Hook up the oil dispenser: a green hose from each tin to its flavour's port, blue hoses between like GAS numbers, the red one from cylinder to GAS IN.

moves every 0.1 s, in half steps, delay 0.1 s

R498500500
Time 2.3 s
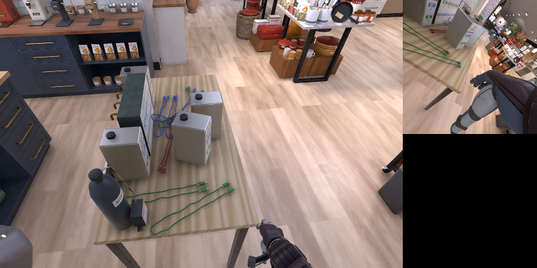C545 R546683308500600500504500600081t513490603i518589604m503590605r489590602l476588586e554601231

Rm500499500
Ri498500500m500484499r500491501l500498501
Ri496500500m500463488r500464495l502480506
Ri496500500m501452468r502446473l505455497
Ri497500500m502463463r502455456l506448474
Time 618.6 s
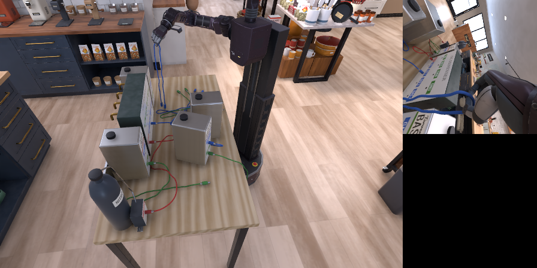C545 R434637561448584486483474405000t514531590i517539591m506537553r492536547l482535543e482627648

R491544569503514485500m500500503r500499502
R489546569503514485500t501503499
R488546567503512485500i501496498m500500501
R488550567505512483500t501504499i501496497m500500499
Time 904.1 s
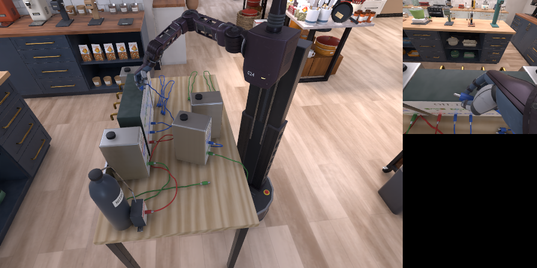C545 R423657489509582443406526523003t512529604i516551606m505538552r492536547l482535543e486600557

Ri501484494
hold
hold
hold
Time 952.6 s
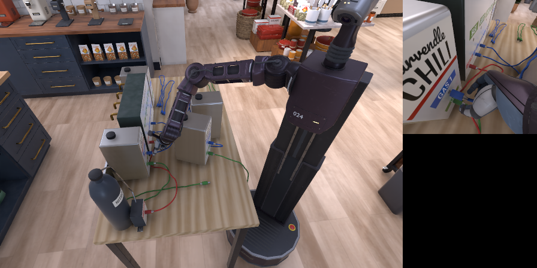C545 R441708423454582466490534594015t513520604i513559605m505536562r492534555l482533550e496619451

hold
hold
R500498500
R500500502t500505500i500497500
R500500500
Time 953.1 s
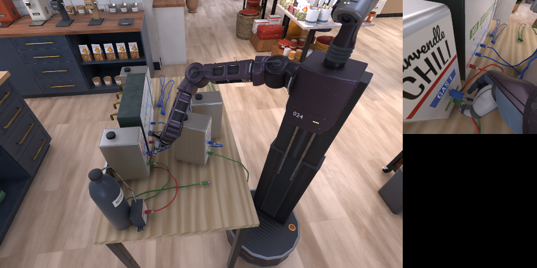C545 R441709423454582465489534594015t513520604i513559605m505536562r492534555l482533550e496619451

Ri500497500
Rt500504500i500497500
Rt500504500i500497500
Ri500497500
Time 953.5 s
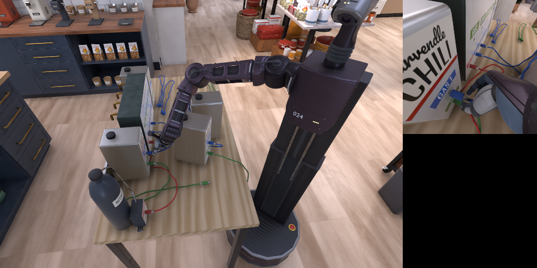C545 R440709423454582465489534594008t513525604i513556605m505536562r492534555l482533550e496619451

Rt500504500i500496500
Rt499504500
Rt499504500i500496500
Rt499505500i500496500
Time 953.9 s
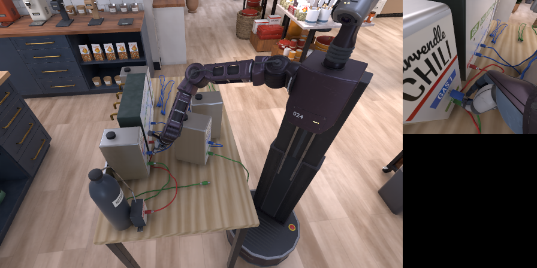C545 R440709423454582465489534594002t513529605i513552605m505536562r492534555l482533550e496619451

Rt500499500
Ri500496500
Rt501507498i501495499
Rt502516495i502488495m500500498r500500498l500501498
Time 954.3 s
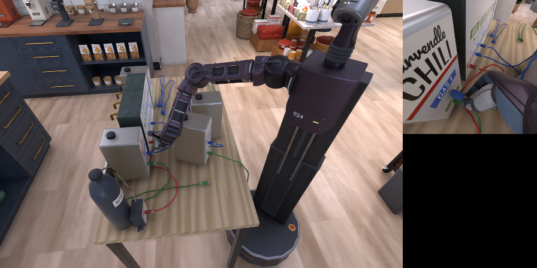C545 R440709423454582465489534594000t512530605i513549605m505536562r492534555l482533550e496619451

Rt502518494i503487494m500500497l501500498
R500498500r500500498
R498498498t502516494i503486494m500500497r500500498l501500498
R496498499t502518493i502484493m500500497r500500498
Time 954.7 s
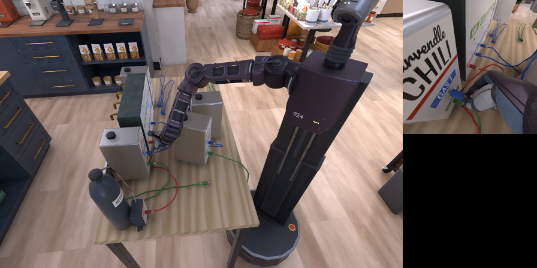C545 R441709423454582465489534594000t513533604i515548605m505536560r492534553l482533548e496619451

Rt502520491i501481491r500500498l500500498
Rt503523489i501478489m500500497r500500498l500500498
Rt503525487i500476487r500500498
Rt504528485i502473485m500500497r500500498l500500498
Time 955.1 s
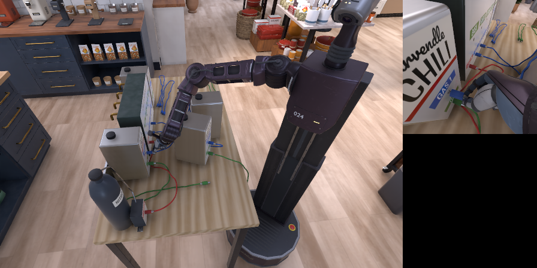C545 R441709423454582465490534594000t513534604i517548605m505536557r492534551l482533546e496619451

Rt505529484i505472484r500500498l500501498
Rm500501498r500501498
hold
hold
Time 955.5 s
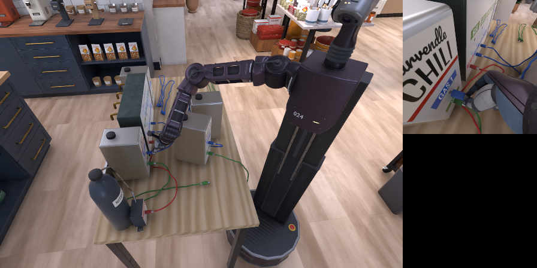C545 R440709423454582465490534594000t511534604i513548605m506537554r492534549l482534544e496619450

hold
Rm500501499r499501499l500501499
hold
hold
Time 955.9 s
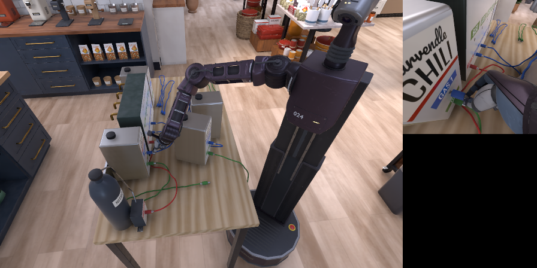C545 R440709423454582465489534594000t511535604i513548605m506538553r492535548l482534543e496619450

hold
hold
hold
hold
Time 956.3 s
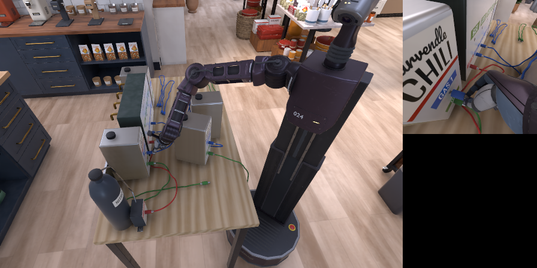C545 R440709423454582465489534594000t511535604i513548605m506538552r491536547l482535543e496619450

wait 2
R497498494
R494498491
R492496491
R488496490
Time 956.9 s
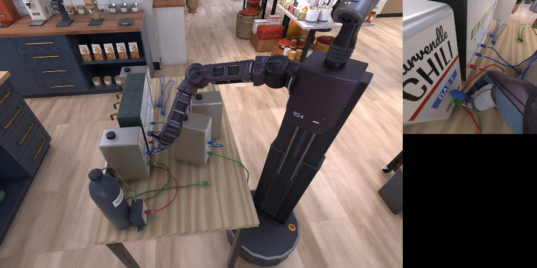C545 R440709423454582466490533594000t511535604i513548605m506538552r491536547l482535543e496620450

R486496490
R484498491
R482496489
R478494490
